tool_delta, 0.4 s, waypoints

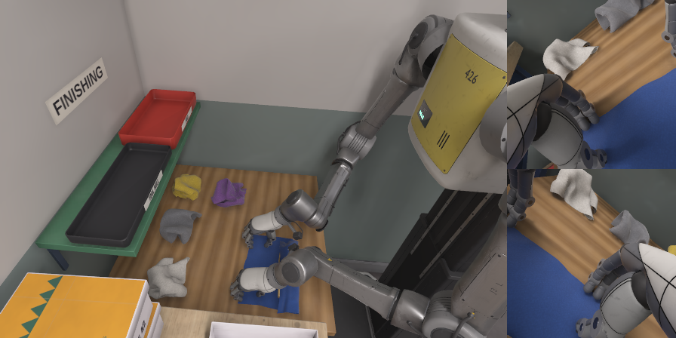R 55 868 582, -4 100 0, -100 -4 5, 36, tips 14 25 134, 25 77 135, 6 77 135, -11 78 132. L 26 868 414, -4 100 0, 99 4 -13, 36, tips 14 -25 134, 25 -77 135, 6 -76 135, -11 -77 131. Base. Camera 885, 3 66 75, 100 -4 0

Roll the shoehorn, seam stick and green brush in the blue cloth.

R500499505501499500499t500500500i500500500m500500500 L500500505499500500501t499501500i500500500m500500500 B500500500
